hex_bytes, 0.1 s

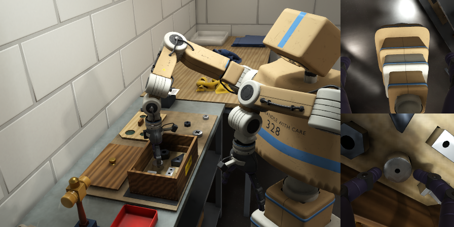R -95 742 1081, 0 100 0, 20 0 -98, 43, tips 0 -29 145, 0 30 146. L 168 668 785, 0 100 0, -56 0 83, 126, tips 0 75 146, 0 -74 147. Camera 815, -3 45 89, 100 6 0

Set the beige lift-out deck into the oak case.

7F87B86F18017FA7C8B2D80083480E8007BB80E800800800800800800000800800800800800800
